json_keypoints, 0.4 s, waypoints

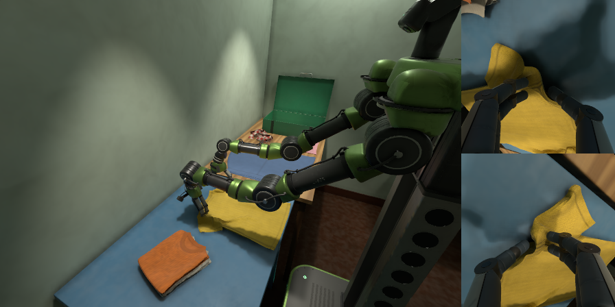R 686 -82 31, -35 0 -94, -83 -47 31, 28, tips 0 -23 146, 12 22 147, -12 22 147. L 688 158 31, -35 0 -94, 82 -48 -31, 30, tips 0 24 145, 12 -23 147, -12 -23 147. Base. Camera 246 808 742, 37 -81 -46, -90 -43 2
{"right": {"points": [727.8, -82.1, 143.1, 705.7, -70.7, 23.3, 666.2, -93.1, 37.9], "thumb": [0.0, -22.9, 145.6], "index": [11.5, 21.6, 146.7], "middle": [-11.5, 22.2, 146.6]}, "left": {"points": [729.7, 157.5, 143.6, 708.7, 145.7, 23.4, 667.3, 170.0, 38.9], "thumb": [0.0, 24.3, 145.4], "index": [11.5, -23.3, 146.6], "middle": [-11.5, -23.1, 146.8]}, "base": [0.0, 0.0, 0.000]}

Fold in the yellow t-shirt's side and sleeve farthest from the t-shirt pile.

{"right": {"points": [728.0, -82.3, 155.3, 722.8, -70.4, 33.4, 680.9, -94.9, 42.9], "thumb": [0.0, -24.1, 145.9], "index": [11.5, 22.9, 147.0], "middle": [-11.5, 23.5, 146.8]}, "left": {"points": [729.5, 157.8, 155.6, 724.7, 145.3, 33.8, 682.5, 171.0, 43.2], "thumb": [0.0, 24.9, 145.2], "index": [11.5, -23.5, 146.6], "middle": [-11.5, -23.0, 146.8]}}
